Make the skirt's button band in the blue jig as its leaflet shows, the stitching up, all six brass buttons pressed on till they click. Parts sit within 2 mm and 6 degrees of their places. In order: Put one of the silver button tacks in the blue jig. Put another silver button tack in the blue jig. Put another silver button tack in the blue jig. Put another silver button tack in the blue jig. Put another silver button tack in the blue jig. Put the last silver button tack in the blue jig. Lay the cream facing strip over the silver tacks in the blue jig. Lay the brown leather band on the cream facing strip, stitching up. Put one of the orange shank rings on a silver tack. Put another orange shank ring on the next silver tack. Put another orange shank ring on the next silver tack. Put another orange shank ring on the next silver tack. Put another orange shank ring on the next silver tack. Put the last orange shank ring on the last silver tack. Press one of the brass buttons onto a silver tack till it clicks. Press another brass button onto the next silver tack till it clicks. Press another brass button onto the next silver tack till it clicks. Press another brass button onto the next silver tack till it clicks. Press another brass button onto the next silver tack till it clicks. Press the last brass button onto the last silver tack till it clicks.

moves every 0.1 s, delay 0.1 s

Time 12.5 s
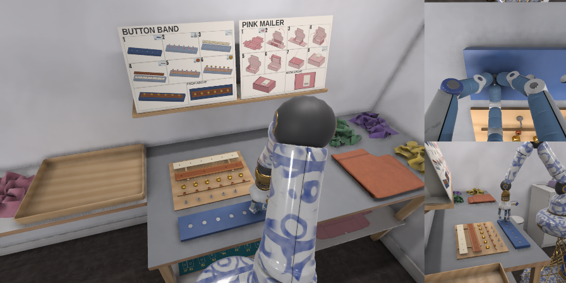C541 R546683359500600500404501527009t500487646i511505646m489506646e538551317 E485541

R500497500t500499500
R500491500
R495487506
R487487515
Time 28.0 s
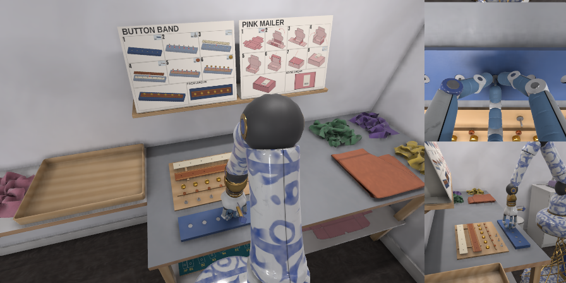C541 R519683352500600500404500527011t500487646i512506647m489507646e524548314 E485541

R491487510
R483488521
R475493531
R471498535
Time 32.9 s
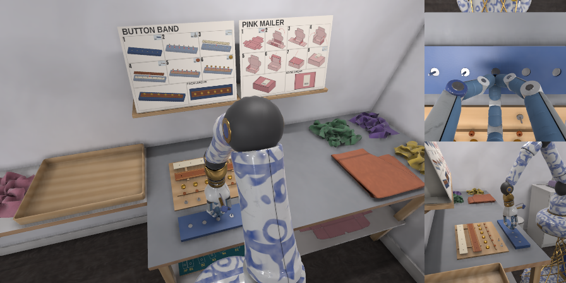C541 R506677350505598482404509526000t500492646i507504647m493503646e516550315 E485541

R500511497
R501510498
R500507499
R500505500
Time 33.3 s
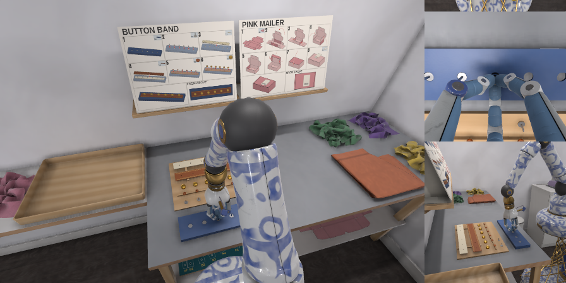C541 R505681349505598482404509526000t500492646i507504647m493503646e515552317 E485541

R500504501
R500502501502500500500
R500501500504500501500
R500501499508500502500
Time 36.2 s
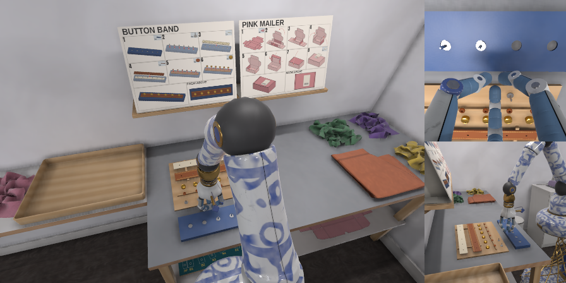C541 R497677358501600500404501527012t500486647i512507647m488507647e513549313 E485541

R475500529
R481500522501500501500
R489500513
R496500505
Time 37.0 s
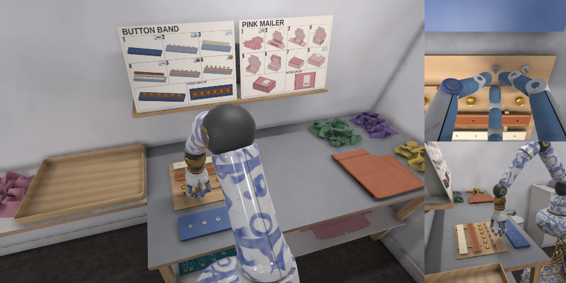C541 R486677372500600500404500527012t500486647i512507647m488507647e507556320 E485541

R500516499
R500513499
R500509500
R500506500
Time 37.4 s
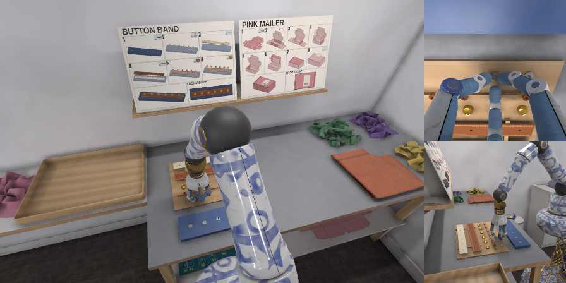C541 R486684372500600500404500527012t500486647i512507647m488507647e506559323 E485541

R500503500
hold
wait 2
Rt500506500i495498500m505497500
hold
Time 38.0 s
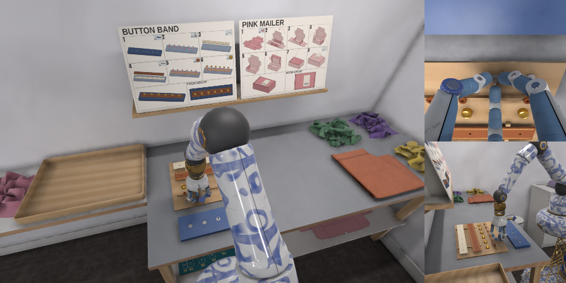C541 R485685372500600500404500527012t500486647i512507647m488507647e506560324 E485541

Rt500506500i495498500m505497500
Rt500506499i495497499m506497499
R500497500i495497499
R500493500t500504498i495497497m505497497
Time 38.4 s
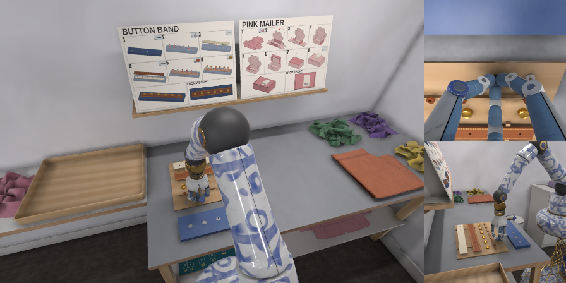C541 R485685372500600500404500527002t500492647i508505647m492504647e506560324 E485541

R501488496499500500500t500506496i491495494m509495494
R504482488497500499500t500509494i488493491m512493491
R506482477495500498500i489494493m512494492
R509489465493500498500m511494493
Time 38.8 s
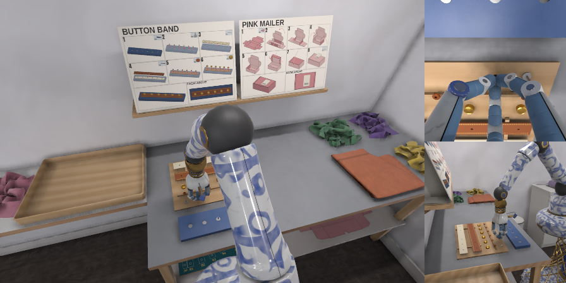C541 R486681371500600499404500527000t500493647i507504647m493504647e507557321 E485541

R510495459492500498500t500508496
R511498460492500498500t500507496
R509500467492500498500
R506500476493500498500
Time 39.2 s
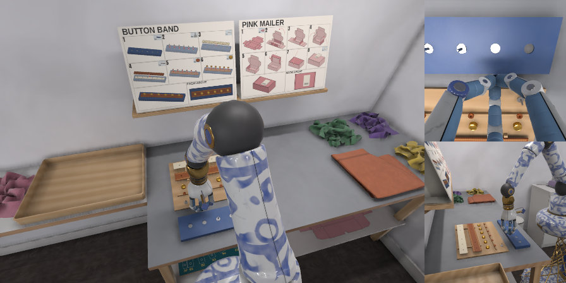C541 R490677354503599489404506527000t500493646i507504646m493503646e509551315 E485541

R504500486495500499500
R502500494
hold
hold
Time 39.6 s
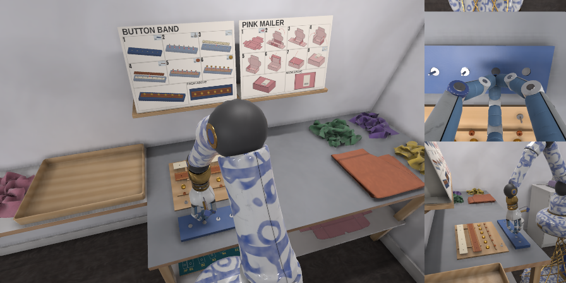C541 R492677347504598482404509526000t500493646i507504646m493503646e510550314 E485541

R500505499
R501510497m512496493
R501511497
R500508498
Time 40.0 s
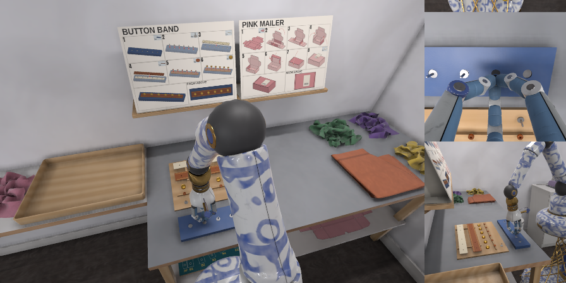C541 R492679346505598482404509526000t500493646i507504646m493503646e510551315 E485541

R500506499
R500505500
R500503501501500500500
R500502501502500501500
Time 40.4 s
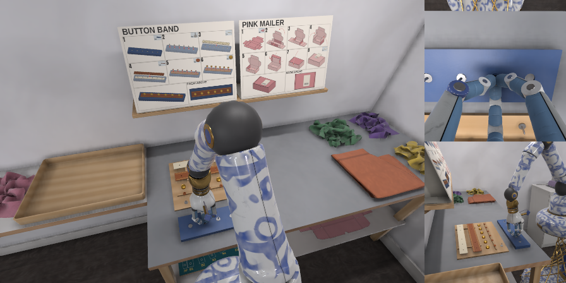C541 R492682346505598482404509526000t500493646i507504646m494504646e509553317 E485541

R500501500506500502500
R501501498510500502500
R501500497512500503500
R501501497510500503500i488494493m510495494
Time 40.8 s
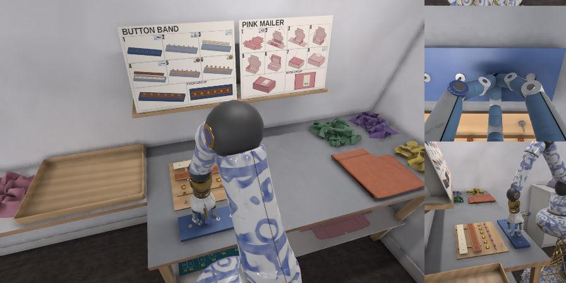C541 R492683346503599490404505527000t500493646i507504646m494504646e509551314 E485541

R501501498506500502500
R500500499503500500500
hold
hold
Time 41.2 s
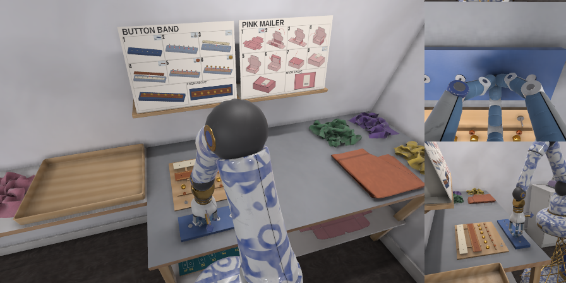C541 R492683345500600500404500527000t500493646i507504646m494504646e509549311 E485541

Rt500506497i491496495m508496495
Rt500502499i497498498m503499498
Rt500499500i501500500m499500500
Rt500498500i501501500m499501500
Rt500498500i502501500m499501500
Rt500498500i502501500m498501500
Rt500496500i503502500m497502500
hold
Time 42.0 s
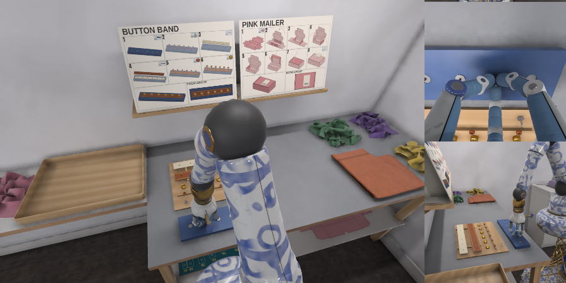C541 R492683345500600500404500527004t500491646i509505646m491505646e509549311 E485541

Rt500497500
hold
R500499500t500499500m499501500
R500494500
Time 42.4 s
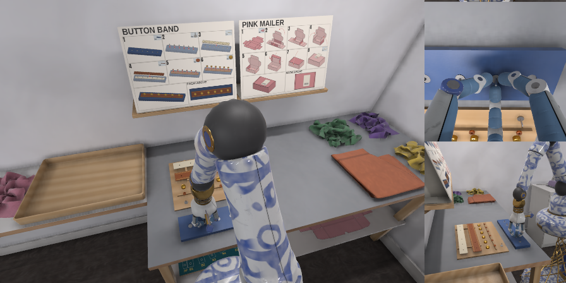C541 R492683345500600500404500527011t500487646i512507647m489506646e509549311 E485541

R499488502
R492486510
R482487521
R474493530
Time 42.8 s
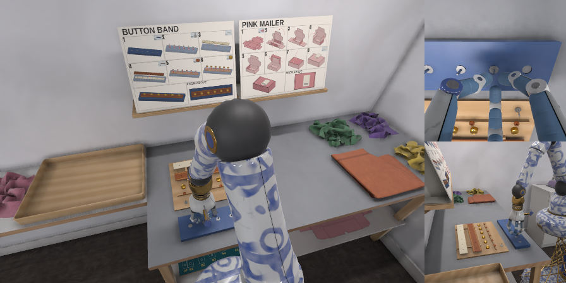C541 R490678348500600500404500527011t500486646i512507647m488507646e510547309 E485541

R470497535
R470500536e482518517
R472501533
R478500526
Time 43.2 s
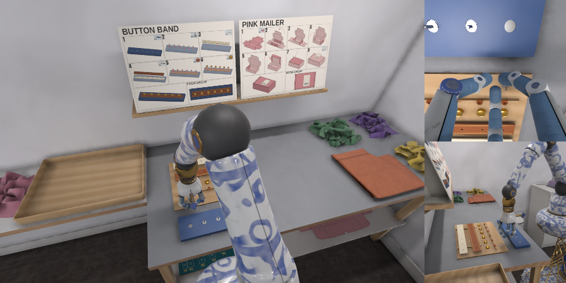C541 R479677361501600500404501527012t500486646i512507647m488507646e504553314 E485541

R484500518
R492500509
hold
hold
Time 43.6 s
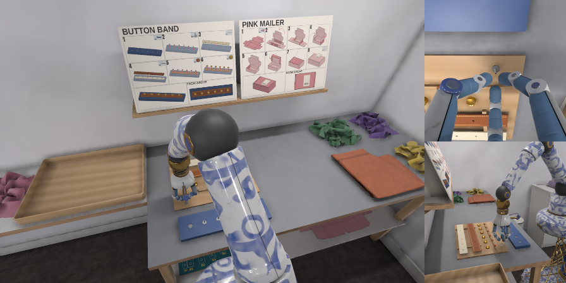C541 R472677369500600500404501527012t500486646i512507647m488507646e500558318 E485541

hold
R500506499
R500513498
R500516499
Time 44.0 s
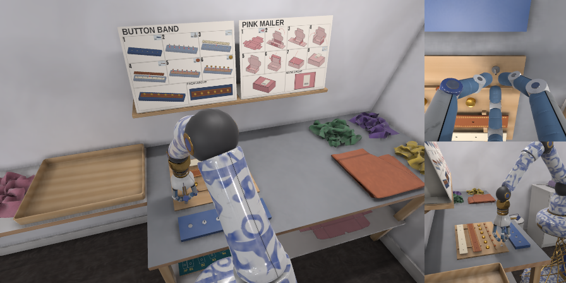C541 R472679369500600500404500527012t500486646i512507647m488507646e500558319 E485541

R500514499
R500509500
R500506500
R500503500
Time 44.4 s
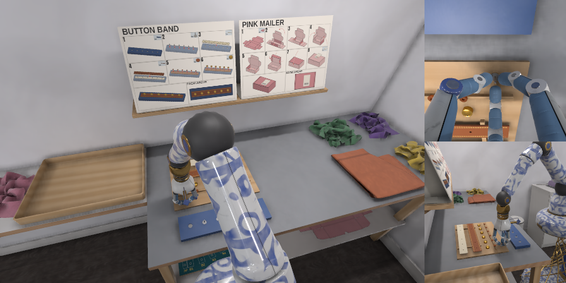C541 R472684368500600500404500527012t500486646i512507647m488507646e498561321 E485541

hold
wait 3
Rt500504500i496497500m504498500
hold
Rt500504500i496497500m504497500
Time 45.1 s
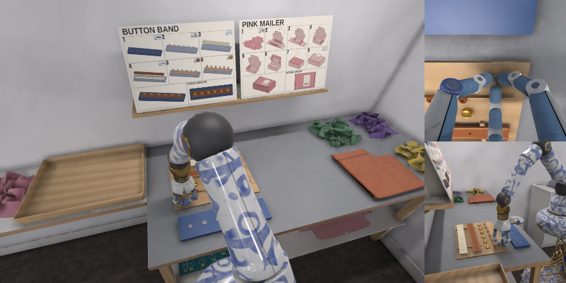C541 R472685368500600500404500527011t500487646i511507647m488507647e498561321 E485541

Rt500504500i495497500m504497500
Rt500504500i495498500m504497500
Rt500499500i499500499m501500499
Rt500503498i495497496m505497496
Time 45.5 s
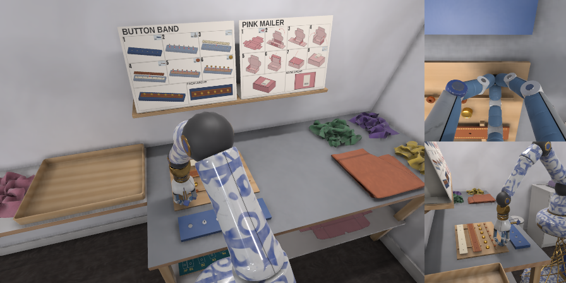C541 R472685368500600500404500527002t500491647i507504648m492504647e498561321 E485541

Rt500506496i491495494m509495494
Rt500509495i489494493m511494493
hold
R501498500m510494494
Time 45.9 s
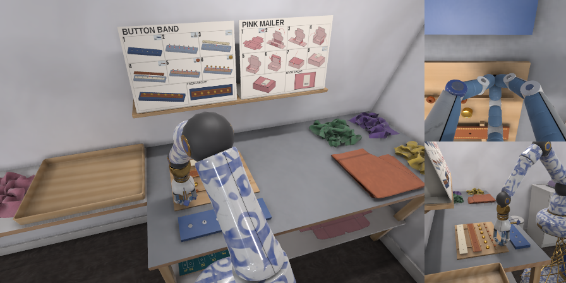C541 R472685368500600500404500527000t500492646i506503646m493504646e498561321 E485541

R500493500
R501487496499500500500
R503481488497500499500
R506482477495500499500
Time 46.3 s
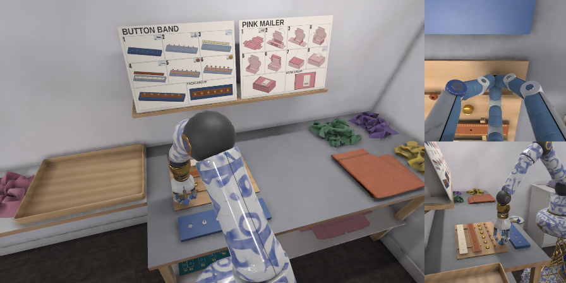C541 R472682368500600500404500527000t500492646i506503646m493504646e499560320 E485541

R509489465493500498500
R511496460492500498500
R510498460492500498500
R509499467492500498500
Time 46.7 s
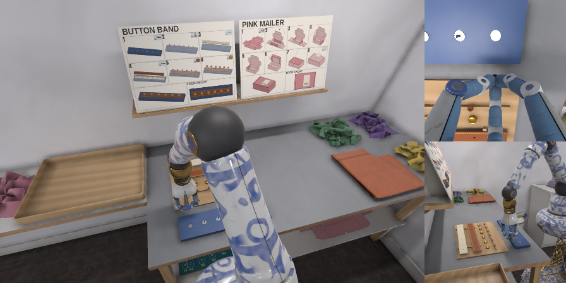C541 R476677355502600491404504527000t500492646i506503646m493504646e502554314 E485541

R506500476493500498500
R503500486495500499500
R501500494
hold
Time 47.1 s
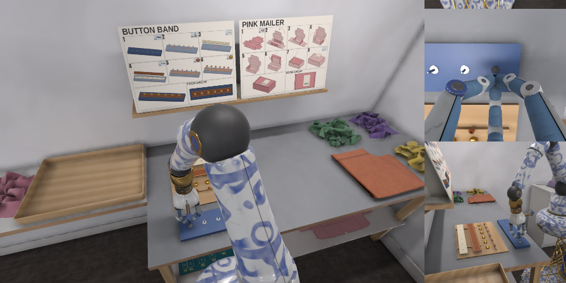C541 R478677344504598483404509526000t500492646i506503646m493504646e504552312 E485541

hold
hold
R500505498
R500510496i491494494m509493494
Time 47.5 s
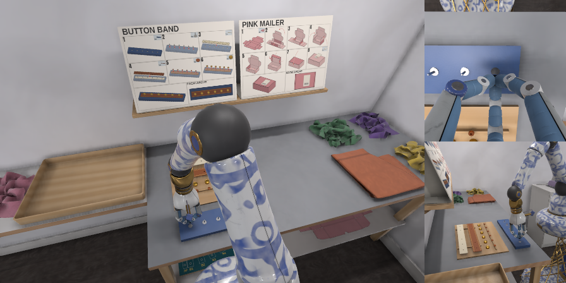C541 R478677343504598482404509526000t500492646i506503646m493504646e504552312 E485541

R500511497
R500509498
R500506500
R500504500
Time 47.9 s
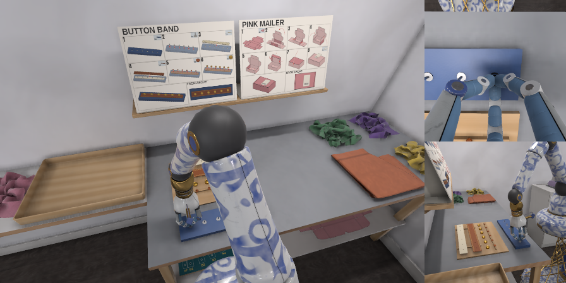C541 R478681342504598482404509526000t500492646i506503646m493503646e502554314 E485541

R500503501501500500500
R500502501503500500500
R500501500506500502500
R501500498509500503500
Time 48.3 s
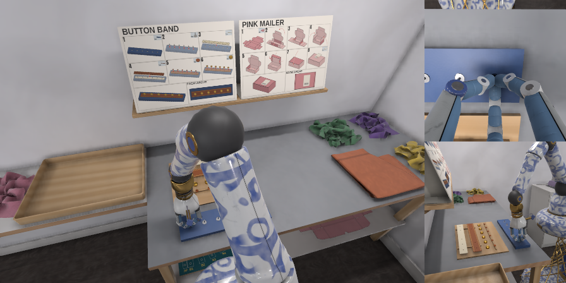C541 R478683343504599484404509526000t500492646i506503646m493503646e501554314 E485541

R501501497511500503500
R501501497511500502500
R501501498507500501500
hold
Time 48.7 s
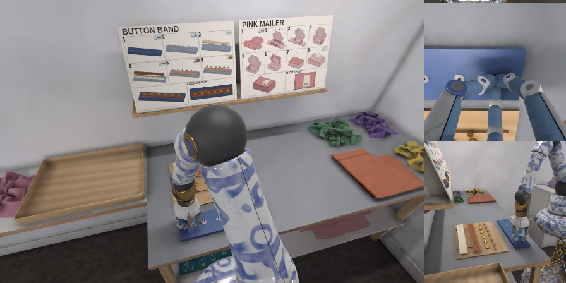C541 R478683342501600496404502527000t500492646i506503646m493503646e502550309 E485541

R500500500
hold
Rt500506497i493496496m507495496
Rt500502499i498499499m502498499
Rt500499500i501500500m499500500
Rt500499500i501501500m499501500
Rt500498500i502501500m498501500
Rt500498500i502501500
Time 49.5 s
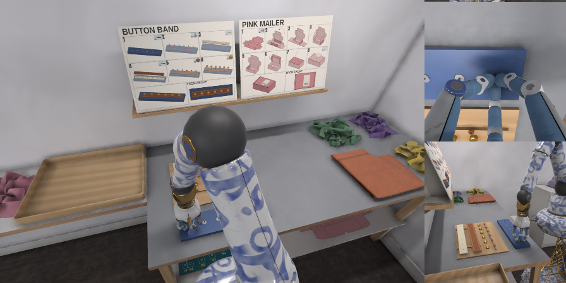C541 R479683342500600500404500527003t500490646i508504646m491504646e501550308 E485541

Rt500494500i506503500m495503500
Rt500489500i511506500m490506500
Rt500484500i515509500m486509500
Rt500482501i517510501m484510501
Rt500481501i517511501m483510501
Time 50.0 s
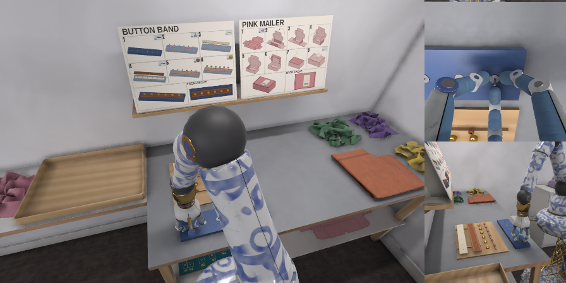C541 R479683342500600500404500527023t500479646i517509646m483509646e501550308 E485541

Rt500487500m487508500
hold
hold
hold
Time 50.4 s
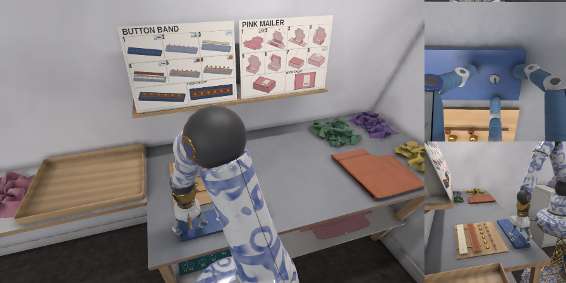C541 R479683342500600500404500527060t500461647i533519647m467519647e501550308 E485541

hold
R500499500
R500494500
R501488503
R503487517
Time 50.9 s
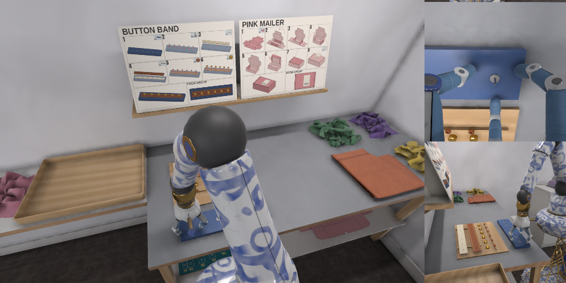C541 R479682342500600500404500527063t500461646i534520647m466520646e502550307 E485541

R506490533501500501500
R508494546
R510498553501501500500
R510500557502501500500
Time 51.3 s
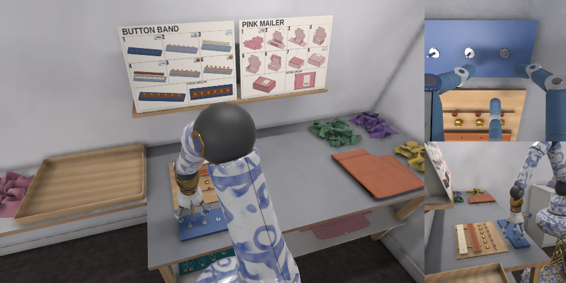C541 R481678354500600501404499527063t500461646i534520647m466520646e505550311 E485541

R510501557e502518525
R510500556502500501500
R510500557503500501500
R511500557
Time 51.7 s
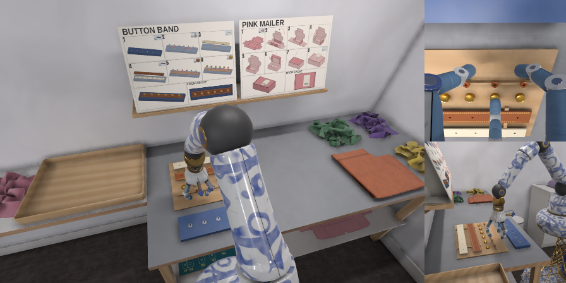C541 R485678378499600502404499528063t500461646i534520647m466520646e507558322 E485541

R510501557502500500500
R510501557502500500500
R510501557503500500500
R509501555
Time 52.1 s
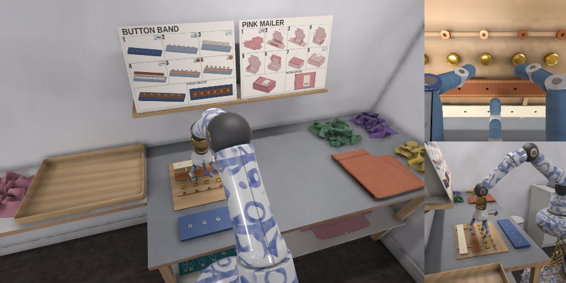C541 R490678402499600504404498528063t500461646i534520647m466520646e509571334 E485541

R508502552
R506506540
R504508527
R502505513
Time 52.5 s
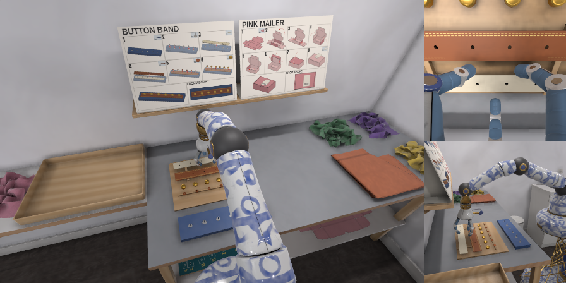C541 R494679422499600505404498528063t500461646i534520647m466520646e511589344 E485541

hold
R499500501
R499500500
R500501500
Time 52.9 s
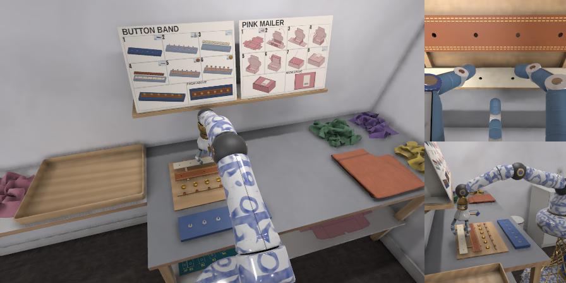C541 R494680426499600506404497528063t500461646i534520647m466520646e511594346 E485541

R500505499
R499510498499500500500
R499511499498500500500
R499510500498500500500
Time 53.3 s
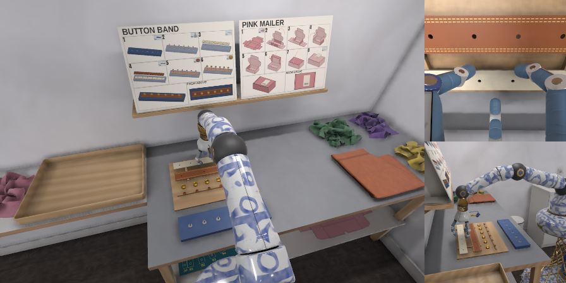C541 R494682425499600505404498528063t500461646i534520647m466520646e511595347 E485541

R500507500498500499500
R500505500
R500502500499500500500
hold
